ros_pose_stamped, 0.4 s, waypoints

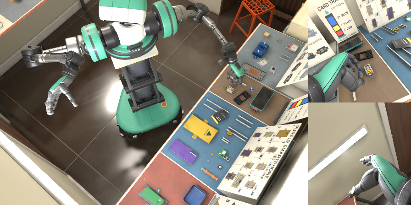R 438 -415 469, 92 -8 -38, -14 -98 -12, 96, tips 15 -12 123, 21 106 124, 4 106 125, -13 107 122, -28 104 102. L 403 483 49, 12 -21 -97, -86 -51 0, 3, tips 18 -33 106, 19 -59 108, 7 -44 68, -10 -42 59, -22 -41 54. Base. Camera 1095 -160 1461, -47 10 -88, 35 93 -8
right_pose: {position: {x: 0.4379, y: -0.4149, z: 0.4686}, orientation: {x: -0.826, y: 0.091, z: -0.556, w: 0.010}}
right_gripper: {position: 0.0960}
right_thumb: {thumb_x: 0.0150, thumb_y: -0.0120, thumb_z: 0.1231}
right_index: {index_x: 0.0211, index_y: 0.1057, index_z: 0.1242}
right_middle: {middle_x: 0.0040, middle_y: 0.1063, middle_z: 0.1253}
right_ring: {ring_x: -0.0125, ring_y: 0.1067, ring_z: 0.1216}
right_little: {little_x: -0.0281, little_y: 0.1044, little_z: 0.1022}
left_pose: {position: {x: 0.4026, y: 0.4828, z: 0.0492}, orientation: {x: 0.862, y: -0.492, z: 0.108, w: 0.063}}
left_gripper: {position: 0.0031}
left_thumb: {thumb_x: 0.0178, thumb_y: -0.0331, thumb_z: 0.1064}
left_index: {index_x: 0.0188, index_y: -0.0587, index_z: 0.1084}
left_middle: {middle_x: 0.0065, middle_y: -0.0436, middle_z: 0.0675}
left_ring: {ring_x: -0.0102, ring_y: -0.0416, ring_z: 0.0595}
left_little: {little_x: -0.0217, little_y: -0.0406, little_z: 0.0544}
base: {forward: 0.0000, left: 0.0000, turn_left: 0.000}

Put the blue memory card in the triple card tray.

right_pose: {position: {x: 0.4377, y: -0.4148, z: 0.4687}, orientation: {x: -0.826, y: 0.091, z: -0.556, w: 0.010}}
left_pose: {position: {x: 0.4203, y: 0.4750, z: 0.0285}, orientation: {x: 0.862, y: -0.492, z: 0.108, w: 0.062}}
left_gripper: {position: 0.0003}
left_thumb: {thumb_x: 0.0178, thumb_y: -0.0351, thumb_z: 0.1054}
left_index: {index_x: 0.0188, index_y: -0.0557, index_z: 0.1073}
left_middle: {middle_x: 0.0065, middle_y: -0.0437, middle_z: 0.0670}
left_ring: {ring_x: -0.0102, ring_y: -0.0416, ring_z: 0.0605}
left_little: {little_x: -0.0213, little_y: -0.0406, little_z: 0.0547}
